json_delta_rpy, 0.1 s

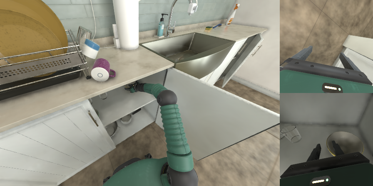R 803 -235 572, 81 31 -50, 42 -90 12, 46. L 76 486 322, 33 15 -93, 84 40 36, 110. Base. Head -26 45. Camera 105 -35 1196, 64 -31 -70, -43 -90 0

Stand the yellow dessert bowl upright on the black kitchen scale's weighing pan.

{"right": {"position": {"x": 6.7, "y": 1.8, "z": -5.7}, "rotation": {"roll": 0.1, "pitch": 0.3, "yaw": 0.0}}}
